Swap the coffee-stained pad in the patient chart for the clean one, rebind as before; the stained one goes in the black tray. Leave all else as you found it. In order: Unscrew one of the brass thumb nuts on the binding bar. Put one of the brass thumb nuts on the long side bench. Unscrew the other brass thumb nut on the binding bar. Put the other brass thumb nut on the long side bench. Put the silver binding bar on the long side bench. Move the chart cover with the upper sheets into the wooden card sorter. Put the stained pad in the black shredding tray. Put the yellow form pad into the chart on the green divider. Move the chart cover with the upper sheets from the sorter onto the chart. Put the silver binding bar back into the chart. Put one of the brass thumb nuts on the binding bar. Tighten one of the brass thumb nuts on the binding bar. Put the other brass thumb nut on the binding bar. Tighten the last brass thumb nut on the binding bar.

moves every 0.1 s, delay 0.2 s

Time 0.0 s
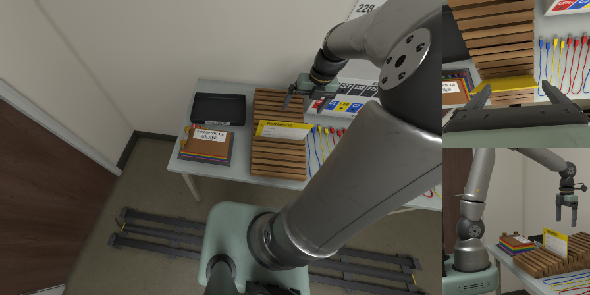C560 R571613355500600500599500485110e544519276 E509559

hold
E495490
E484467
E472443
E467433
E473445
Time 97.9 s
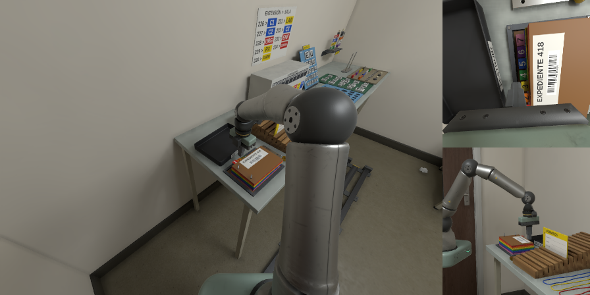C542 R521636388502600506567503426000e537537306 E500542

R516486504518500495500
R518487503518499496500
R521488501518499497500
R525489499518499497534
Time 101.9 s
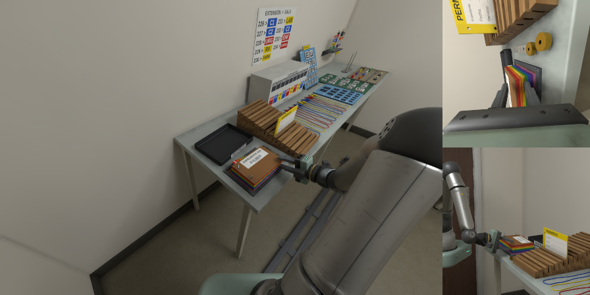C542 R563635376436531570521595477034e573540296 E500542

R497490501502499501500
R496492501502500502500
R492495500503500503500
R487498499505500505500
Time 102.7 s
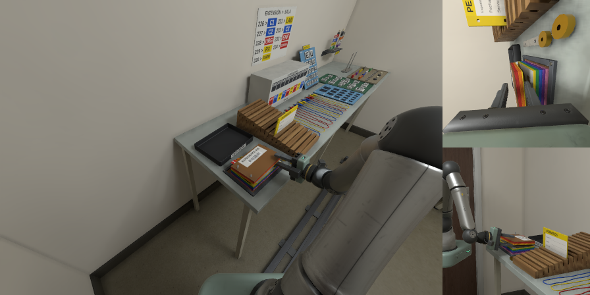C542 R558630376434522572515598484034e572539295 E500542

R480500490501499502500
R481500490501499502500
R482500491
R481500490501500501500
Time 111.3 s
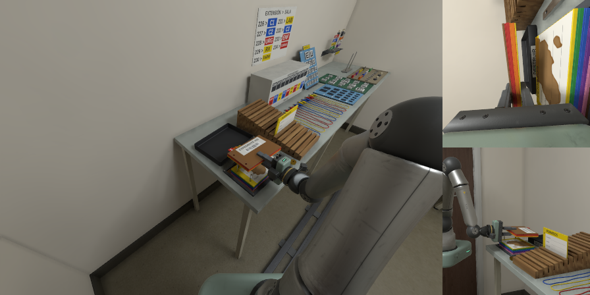C542 R535622375441508581505600494017e562534292 E500542

R484488548502517501500
R487489550503518501500
R492490551503518501500
R495492549502518501500
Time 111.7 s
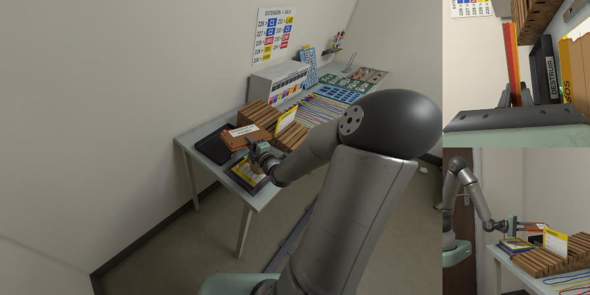C542 R526616395464505593503600495017e553534297 E500542

R500493546503518502500
R502494543503518502500
R506495539503518502500
R507496535503518503500
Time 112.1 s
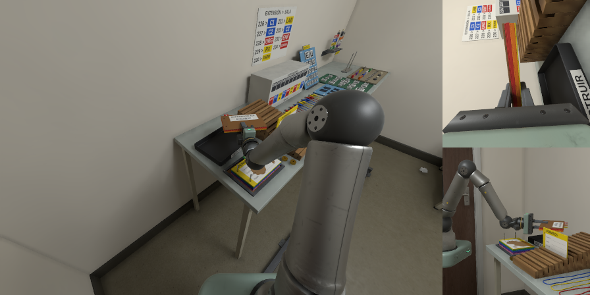C542 R524613417492502600500600498017e547539308 E500542

R509498531503518503500
R509500527503518503500
R510501523503518503500
R511501519503517503500
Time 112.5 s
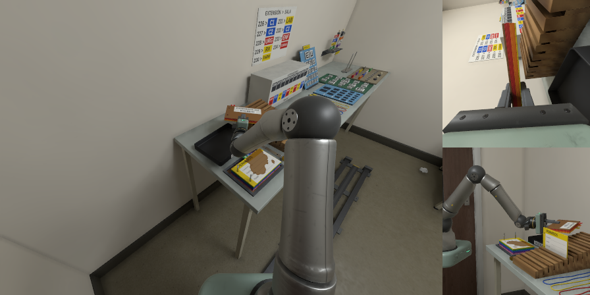C542 R527612433520499598496600502017e540546319 E500542

R512501515503517504500
R512503512503518504500
R510505508502518504500
R510505504502517504500
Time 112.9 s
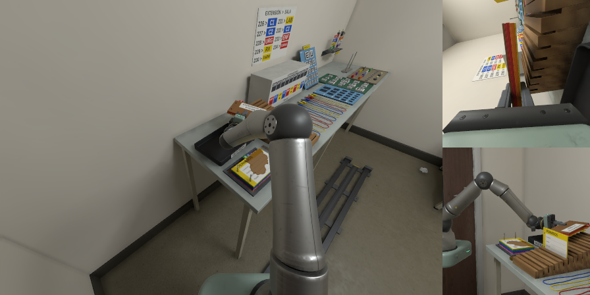C542 R532613441546498589491599507017e535555327 E500542

R509504502503515503500
R508505501502512503500
R504506500501507502500
R501506500501503500500
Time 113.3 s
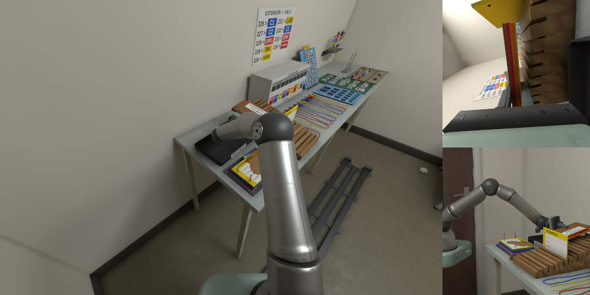C542 R537616444568500574487598512017e530564334 E500542

hold
hold
R500499500
hold
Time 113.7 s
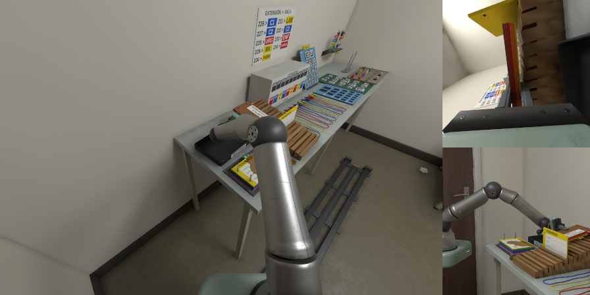C542 R538618444573501569486598514017e529568337 E500542

hold
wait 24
R499502500
R499504500
R499504500
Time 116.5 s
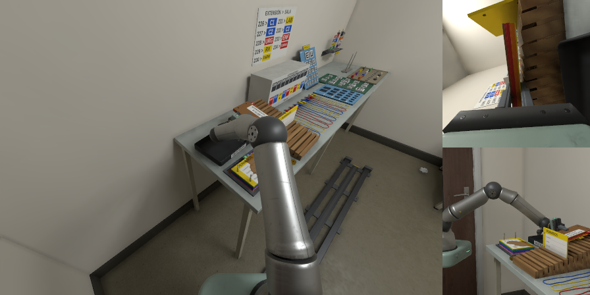C542 R537619444573501569486598514017e529568337 E500542

R500501500500500499521
hold
hold
hold
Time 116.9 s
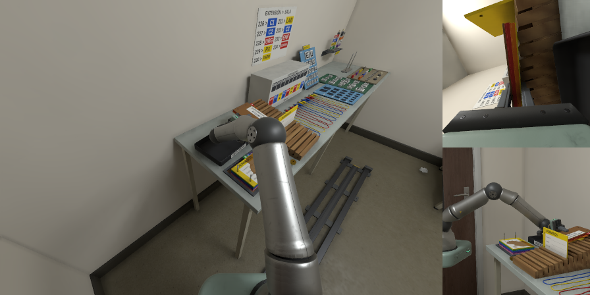C542 R537620444573500569486598514032e529569337 E500542

hold
hold
R495501495
R489500490
R483499485
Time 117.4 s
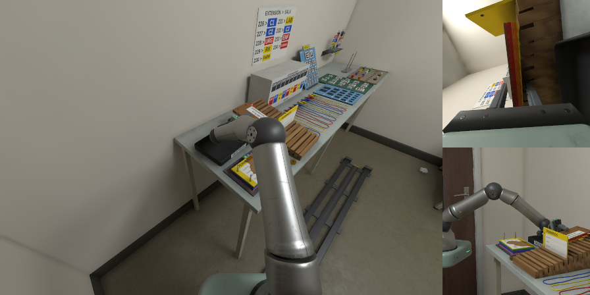C542 R537620444573500569487598514038e528569337 E500542

R481500482500499500500
R483500486500496501500
R489499494500492502500
R493498500500488502500
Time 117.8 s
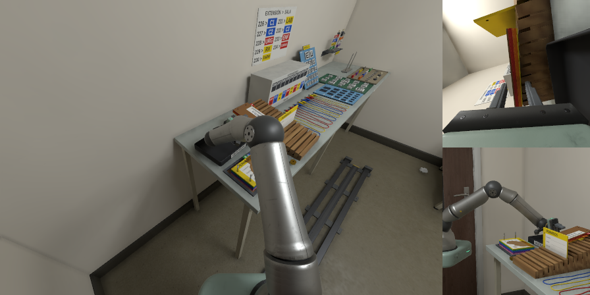C542 R531620438572500569487598514038e526566335 E500542

R495496503500484503500
R496496503500482503500
R498496502500481502481
R498496500499481501500
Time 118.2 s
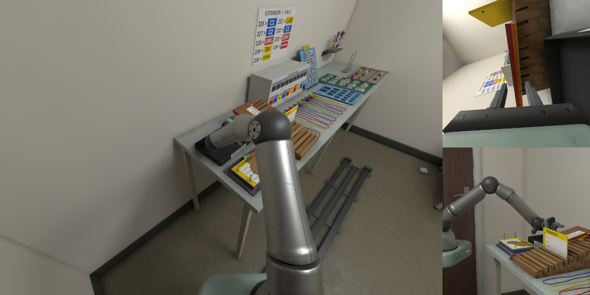C542 R527619437558502581481598511038e529559331 E500542

R499494498499482501500
R500494496499482501500
R502494493499481500500
R504495490500481498500
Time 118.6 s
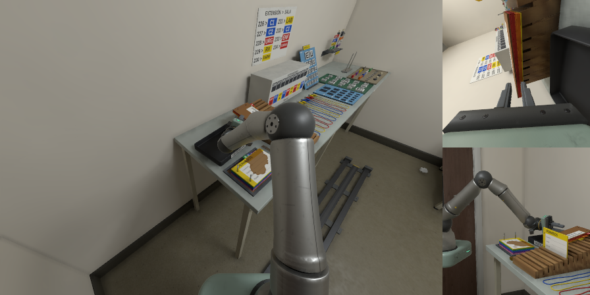C542 R526617437536504593477597505019e537552324 E500542

R507495488500482498500
R510496484499482497500
R512497480499482495500
R516500477499482494500
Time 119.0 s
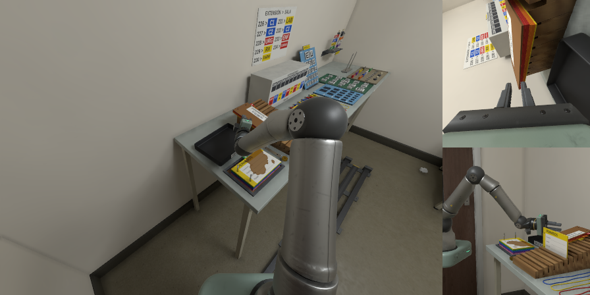C542 R527615433506504600478597497019e546545317 E500542

R520502473498482494500
R524504469498483493500
R526507467498483493500
R530511465497483493500
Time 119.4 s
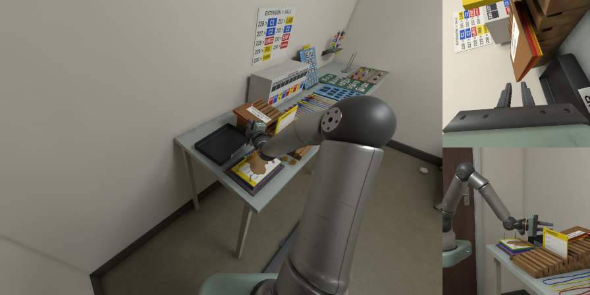C542 R535614422479508598488599490019e557541308 E500542

R532514464497484492500
R533516464497484492500
R533519464496485493500
R534521465495485494500
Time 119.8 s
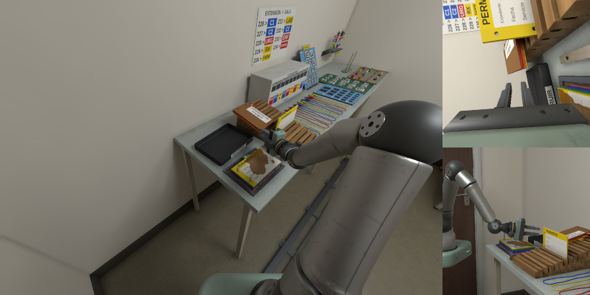C542 R547619406457515589502599484019e568539298 E500542

R532521467495486494500
R527518473496488495500
R519513481497491497500
R510508490
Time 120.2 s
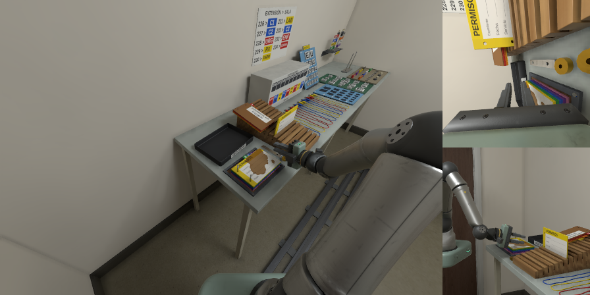C542 R560627392443525578515597479019e577541294 E500542

R502502497499499499500
hold
hold
hold
